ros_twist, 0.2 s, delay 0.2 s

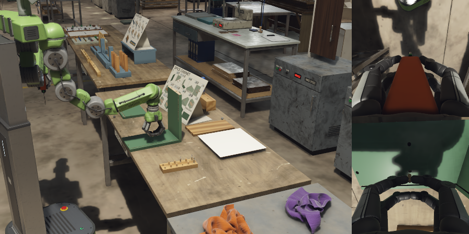R 513 -375 55, 0 0 -100, 97 -25 0, 2, tips 18 -10 130, 18 8 130, -18 6 129, -18 -6 129. L 261 552 146, 0 0 -100, -92 40 0, 35, tips 19 25 145, 18 -26 146, -18 -25 146, -18 26 146. Base. Camera -612 -1996 988, 57 72 -39, 79 -62 0

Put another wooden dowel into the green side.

right_twist: {linear: {x: -0.001, y: 0.002, z: -0.043}, angular: {x: -0.06, y: -0.05, z: -0.01}}
right_gripper: {position: 0.000}
right_thumb: {thumb_x: 0.000, thumb_y: 0.000, thumb_z: 0.000}
right_index: {index_x: 0.000, index_y: 0.000, index_z: 0.000}
right_middle: {middle_x: 0.000, middle_y: 0.000, middle_z: 0.000}
right_ring: {ring_x: 0.000, ring_y: 0.000, ring_z: 0.000}
left_twist: {linear: {x: 0.000, y: 0.000, z: 0.000}, angular: {x: 0.00, y: 0.00, z: 0.00}}
left_gripper: {position: 0.020}
left_thumb: {thumb_x: 0.000, thumb_y: 0.000, thumb_z: 0.000}
left_index: {index_x: 0.000, index_y: 0.000, index_z: 0.000}
left_middle: {middle_x: 0.000, middle_y: 0.000, middle_z: 0.000}
left_ring: {ring_x: 0.000, ring_y: 0.000, ring_z: 0.000}
cmd_vel: {linear: {x: 0.000, y: 0.000}, angular: {z: 0.00}}
